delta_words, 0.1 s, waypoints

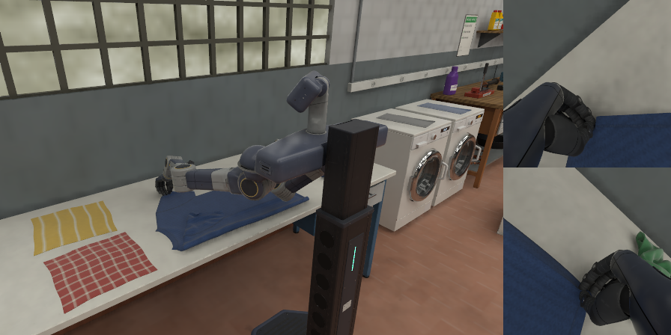R 63 797 1719, -1 100 2, -62 -2 78, 0, tips 17 47 119, 21 60 124, 4 58 123, -12 59 122, -27 60 109. L -409 797 1519, -1 100 2, 62 2 -78, 0, tips 16 -50 118, 21 -58 124, 4 -56 123, -13 -58 122, -27 -60 109. Base. Camera 1611, 0 40 92, 100 0 0

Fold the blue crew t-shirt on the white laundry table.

R near 1 tipaway 0t502517492i499485495m501494498r500497500l500497500 L right 1 near 1 tipaway 0t502490496i499513496m500504500r500503500l500503500 B501500500
